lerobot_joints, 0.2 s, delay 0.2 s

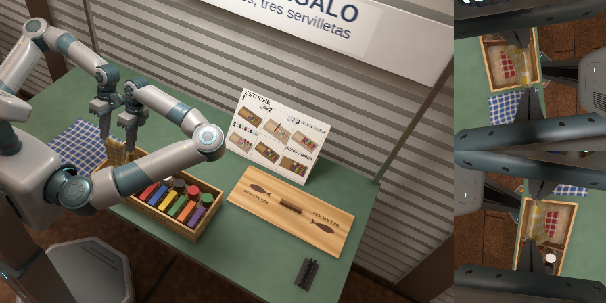R joints 108 41 -89 126 126 -94 -5, 380 -168 240, -31 -1 -95, 95 2 -31, 2. L joints 111 12 -92 112 127 -82 8, 375 -44 240, -31 -1 -95, -95 -2 31, 2. Torso joints 694. Base. Camera -308 -882 1390, 59 26 -77, 49 -87 8
{"right_j1.pos": 107.6, "right_j2.pos": 41.3, "right_j3.pos": -88.8, "right_j4.pos": 126.3, "right_j5.pos": 126.0, "right_j6.pos": -94.1, "right_j7.pos": -4.6, "right_grip.pos": 1, "left_j1.pos": 110.8, "left_j2.pos": 12.1, "left_j3.pos": -92.3, "left_j4.pos": 111.8, "left_j5.pos": 127.5, "left_j6.pos": -81.5, "left_j7.pos": 7.6, "left_grip.pos": 1, "t1.pos": 693.7, "forward.pos": 0.0, "left.pos": 0.0, "turn_left.pos": 0.0}

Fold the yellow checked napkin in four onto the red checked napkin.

{"right_j1.pos": 107.3, "right_j2.pos": 42.4, "right_j3.pos": -88.8, "right_j4.pos": 129.6, "right_j5.pos": 130.0, "right_j6.pos": -93.0, "right_j7.pos": -2.2, "right_grip.pos": 2, "left_j1.pos": 110.3, "left_j2.pos": 11.0, "left_j3.pos": -92.0, "left_j4.pos": 113.9, "left_j5.pos": 131.0, "left_j6.pos": -79.6, "left_j7.pos": 9.3, "left_grip.pos": 2, "t1.pos": 693.9, "forward.pos": 0.0, "left.pos": 0.0, "turn_left.pos": 0.0}
